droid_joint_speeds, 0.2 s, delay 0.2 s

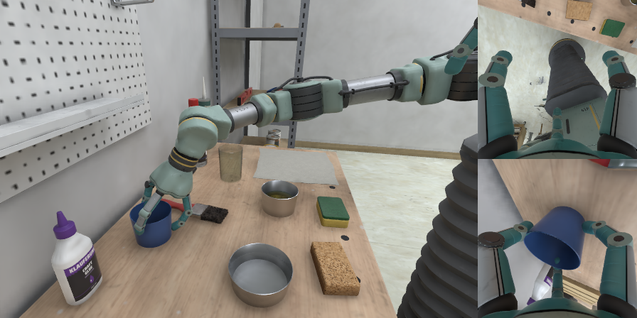R joints 75 43 -77 46 -131 68 68, 709 -502 49, 45 -17 -88, -11 96 -24, 85, tips 0 -50 146, 43 26 146, -43 26 147. L joints 124 5 -82 88 -99 124 -45, 379 -55 395, 0 0 -100, 0 -100 0, 142, tips 0 82 147, 71 -41 147, -71 -41 147. Torso joints 415. Camera 808 2 415, -50 -76 -41, -84 55 1

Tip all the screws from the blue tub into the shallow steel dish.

[0.00, 0.00, 0.00, 0.00, 0.00, 0.00, 0.00, 0.51, 0.000, 0.000, 0.000, 0.000, 0.000, 0.000, 0.000, 0.000, 0.000, 0.00, 0.00, 0.00, 0.00, 0.00, 0.00, 0.00, 0.00, 0.000, 0.000, 0.000, 0.000, 0.000, 0.000, 0.000, 0.000, 0.000, 0.000]
